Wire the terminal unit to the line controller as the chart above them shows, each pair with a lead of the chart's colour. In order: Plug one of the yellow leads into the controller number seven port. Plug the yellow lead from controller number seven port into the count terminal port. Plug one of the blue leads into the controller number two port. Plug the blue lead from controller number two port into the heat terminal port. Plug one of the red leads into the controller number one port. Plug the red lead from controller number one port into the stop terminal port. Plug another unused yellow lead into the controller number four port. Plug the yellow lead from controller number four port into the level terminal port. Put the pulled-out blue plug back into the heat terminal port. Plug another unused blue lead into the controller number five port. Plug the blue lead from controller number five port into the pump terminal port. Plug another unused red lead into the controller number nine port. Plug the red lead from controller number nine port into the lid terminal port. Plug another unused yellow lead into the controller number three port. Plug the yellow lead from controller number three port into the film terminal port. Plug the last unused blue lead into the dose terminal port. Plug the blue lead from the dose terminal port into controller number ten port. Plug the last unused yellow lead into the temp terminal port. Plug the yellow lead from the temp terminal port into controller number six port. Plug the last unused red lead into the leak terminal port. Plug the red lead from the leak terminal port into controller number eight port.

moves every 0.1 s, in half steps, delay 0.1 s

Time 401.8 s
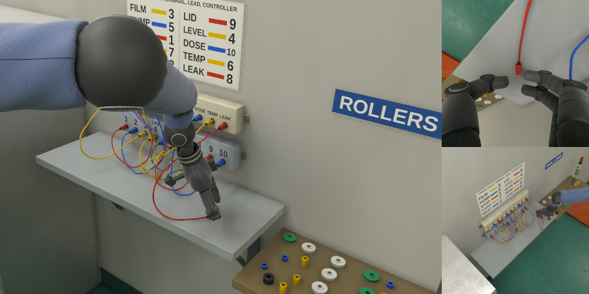C526 R501668496534592517481489597022t500477658i515522660m485522660e468538384

R491502503
R496496501
hold
hold
hold
R498504500500498500500i500499500m500499500
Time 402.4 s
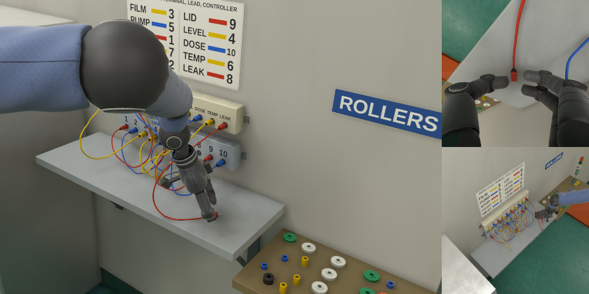C526 R500669497535592517481489598022t500477658i515522660m485522660e468538386

R500512500500496500500t500504498i500496498m500496498
R500518498500494500500t500501500i500498500m500499500
R500518500t500506498i500495498m500495498e501512506
R500516500500496500500t500500501i500499500m500499500e501508508
R500510502t500504499i500496499m500496499
